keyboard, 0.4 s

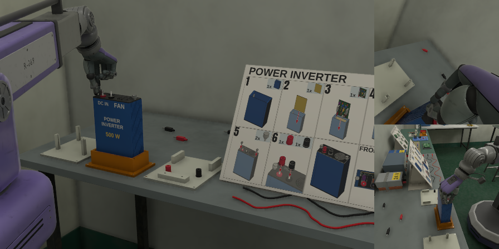R -256 323 1398, 1 100 0, 27 0 96, 0, tips 18 41 122, 18 57 121, 6 34 80, -8 30 74, -17 32 64. Base. Camera 535, -1 29 96, 100 2 0

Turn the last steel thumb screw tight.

> thumb -4 -17 4 index -4 16 4 little 0 0 1
